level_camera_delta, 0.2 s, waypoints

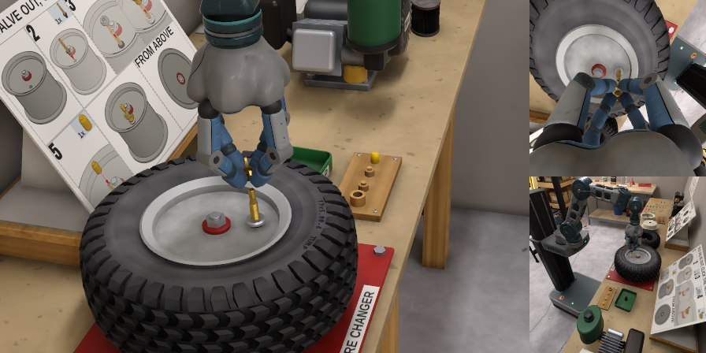R -58 524 833, 0 100 0, 72 0 -70, 11, tips 0 -15 156, 15 0 156, 0 15 156, -15 0 156. Camera 734, -4 54 84, 100 7 0

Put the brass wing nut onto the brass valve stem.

R501506503500481500489t500525484i462500470m500465473r538500470
